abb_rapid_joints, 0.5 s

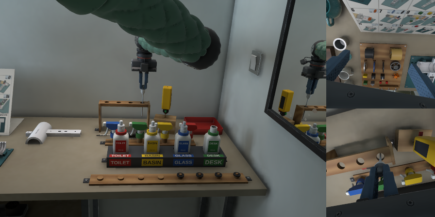R joints 64 34 -68 66 67 -86 18, 962 -305 1027, 0 0 -100, 19 -98 0, 10. L joints 35 66 -36 99 71 -94 23, 717 569 1107, 0 0 -100, 0 -100 0, 110. Torso joints 930. Base. Camera -257 -467 1383, 93 5 -35, 8 -99 7
T_ROB_R: MoveAbsJ [63.6,33.9,-67.9,66.3,67.1,-86.4,18.0], vmax, fine, tool0;
T_ROB_R: g_MoveTo 10.4;
T_ROB_L: MoveAbsJ [34.8,66.2,-36.4,99.5,70.9,-93.5,22.8], vmax, fine, tool0;
T_ROB_L: g_MoveTo 110.0;
Set_torso [930.5];
Set_base [0.0,0.0,0.0];

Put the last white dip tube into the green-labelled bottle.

T_ROB_R: MoveAbsJ [67.2,37.8,-66.3,72.5,69.9,-92.5,19.7], vmax, fine, tool0;
T_ROB_R: g_MoveTo 0.4;
T_ROB_L: MoveAbsJ [34.9,66.2,-36.4,99.5,70.9,-93.6,22.8], vmax, fine, tool0;
Set_torso [929.6];
Set_base [-0.1,0.0,0.0];
